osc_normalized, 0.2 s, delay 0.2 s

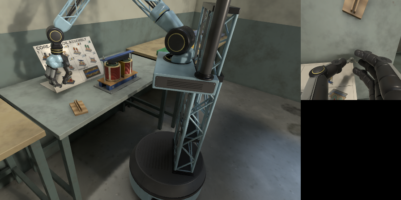R 738 73 869, 5 6 -100, 53 84 8, 35, tips 0 -25 175, 30 18 176, 0 33 179, -30 17 176. Base. Camera 137 994 1394, 4 -85 -53, -99 -10 8

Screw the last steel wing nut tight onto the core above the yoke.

[-0.174, -0.191, 0.207, 0.000, 0.000, 0.000, 0.74, 0.000, -0.013, 0.010, 0.000, 0.008, 0.004, 0.000, 0.015, 0.006, 0.000, 0.008, 0.004, 0.000, 0.000, 0.000]
